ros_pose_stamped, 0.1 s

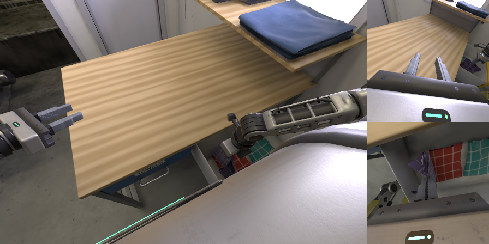R 222 -280 780, 5 5 -100, 2 -100 -5, 3. L 457 135 1005, 46 -81 -35, -87 -50 0, 39. Base. Head -26 57. Camera 103 -30 1342, 49 -23 -84, -43 -90 0
right_pose: {position: {x: 0.2222, y: -0.2796, z: 0.7802}, orientation: {x: -0.999, y: -0.011, z: -0.025, w: 0.026}}
right_gripper: {position: 0.0031}
left_pose: {position: {x: 0.4569, y: 0.1346, z: 1.0050}, orientation: {x: 0.711, y: -0.413, z: 0.493, w: 0.286}}
left_gripper: {position: 0.0390}
base: {forward: 0.0000, left: 0.0000, turn_left: 0.000}
head: {pan: -0.449, tilt: 0.999}

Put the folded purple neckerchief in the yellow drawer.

right_pose: {position: {x: 0.2227, y: -0.2778, z: 0.7752}, orientation: {x: -0.999, y: -0.011, z: -0.022, w: 0.035}}
right_gripper: {position: 0.0002}
